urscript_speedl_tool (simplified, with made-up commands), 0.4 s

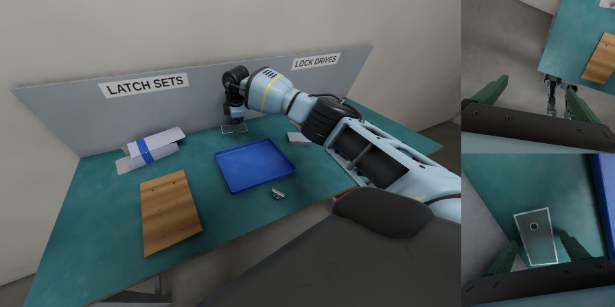R 16 400 553, -1 99 10, 16 10 -98, 80. L -424 153 0, 0 100 0, 89 0 46, 110. Base. Head -28 46. Camera 427, 0 72 70, 100 0 0

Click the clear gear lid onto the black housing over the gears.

right: speedl(in_tool([-0.002, 0.003, 0.019, 0.00, 0.00, 0.00]), a=5)
right: rq_move(69)
left: speedl(in_tool([0.000, 0.000, 0.000, 0.00, 0.00, 0.00]), a=5)
left: rq_move(0)
set_base([0.000, 0.000, 0.000])
set_head([0.00, 0.00])
